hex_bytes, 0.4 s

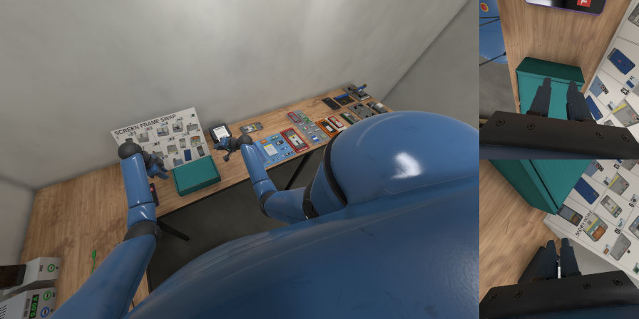R -130 734 571, -70 62 35, -68 -73 -7, 11. L -374 710 380, 19 98 9, -43 0 90, 28. Base. Camera 835, 0 83 55, 100 0 0

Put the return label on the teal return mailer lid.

77D75176B7C75B6AC5D728A18337D5800800800B31800800800
